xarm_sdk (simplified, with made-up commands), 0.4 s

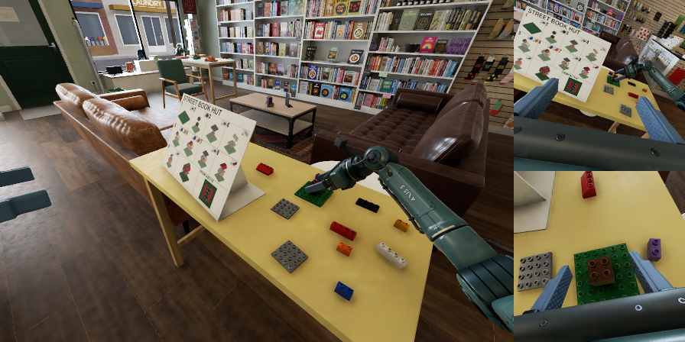R 670 -178 48, 46 56 -69, 77 -63 0, 81. L 325 306 288, 78 -60 -18, -59 -80 13, 110. Base. Camera 118 2 453, 84 2 -55, 3 -100 0
right.set_servo_cartesian([669.7, -178.4, 48.0, -179.8, -46.2, 50.5])
right.set_gripper_position(629)
left.set_servo_cartesian([325.3, 305.9, 288.5, 144.5, -77.4, -1.3])
left.set_gripper_position(850)
base.move(0.0, 0.0, 0.0)

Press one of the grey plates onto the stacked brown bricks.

right.set_servo_cartesian([649.4, -153.2, 90.0, -179.8, -46.2, 50.5])
left.set_servo_cartesian([325.2, 305.9, 288.4, 144.5, -77.4, -1.3])
